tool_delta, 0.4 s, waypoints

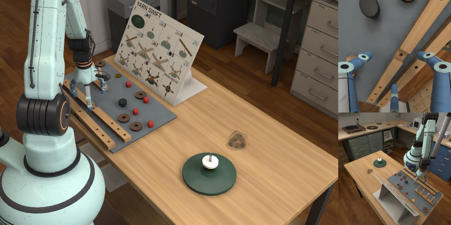R -315 982 1231, -1 100 -1, -76 -1 -65, 108, tips 0 -62 147, 54 31 147, -54 31 147. Base. Camera 1039, 0 65 76, 100 1 0

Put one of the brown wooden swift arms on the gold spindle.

R500500530500500500501t500500500i500500500m500500500 B500500500
